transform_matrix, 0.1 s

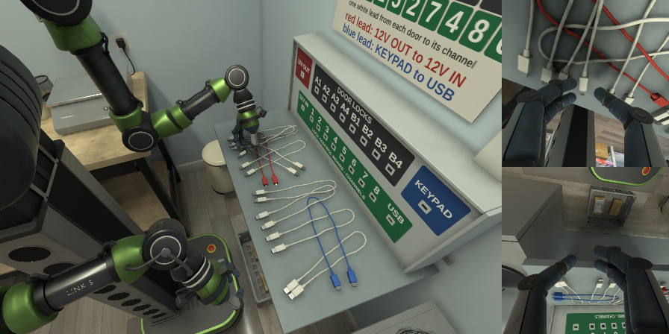R 249 -261 38, 36 8 -93, -21 98 0, 23, tips 0 -21 146, 12 20 147, -12 20 147. L 403 170 47, -18 -3 -98, 36 -93 -3, 24, tips 0 21 146, 12 -20 146, -12 -20 146. Base. Camera 267 -428 657, 16 62 -76, 95 -30 -5
right matrix: -0.910 -0.208 0.360 0.249 -0.193 0.978 0.076 -0.261 -0.368 0.000 -0.930 0.038; gripper: 0.023; thumb: 0.000 -0.021 0.146; index: 0.012 0.020 0.147; middle: -0.012 0.020 0.147
left matrix: 0.916 0.360 -0.179 0.403 0.360 -0.932 -0.032 0.170 -0.178 -0.035 -0.983 0.047; gripper: 0.024; thumb: 0.000 0.021 0.146; index: 0.012 -0.020 0.146; middle: -0.012 -0.020 0.146
base: 0.000 0.000 0.000

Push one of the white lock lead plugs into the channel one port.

right matrix: -0.909 -0.208 0.360 0.249 -0.193 0.978 0.076 -0.261 -0.368 -0.001 -0.930 0.037
left matrix: 0.914 0.368 -0.171 0.399 0.369 -0.929 -0.029 0.173 -0.170 -0.036 -0.985 0.036; gripper: 0.019; thumb: 0.000 0.016 0.144; index: 0.012 -0.016 0.145; middle: -0.012 -0.016 0.145
